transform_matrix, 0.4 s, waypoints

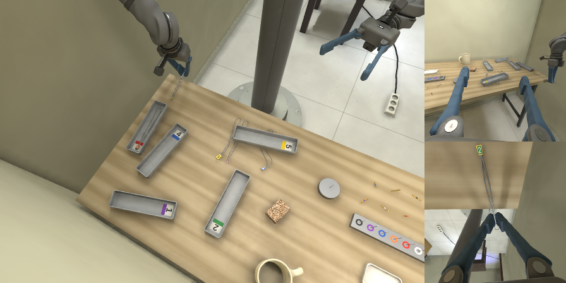R 204 -420 6, -19 10 -98, -45 -89 0, 1. L 417 44 187, 51 -86 -7, -86 -50 -10, 124. Camera 874 -354 772, -43 0 -90, 14 99 -7
right matrix: 0.872 -0.453 -0.185 0.204 -0.443 -0.891 0.096 -0.420 -0.209 -0.002 -0.978 0.006; gripper: 0.001
left matrix: -0.049 -0.860 0.508 0.417 -0.110 -0.501 -0.858 0.044 0.993 -0.098 -0.070 0.187; gripper: 0.124

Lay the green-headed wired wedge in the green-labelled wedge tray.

right matrix: 0.872 -0.453 -0.185 0.227 -0.443 -0.891 0.096 -0.432 -0.209 -0.002 -0.978 0.076; gripper: 0.000
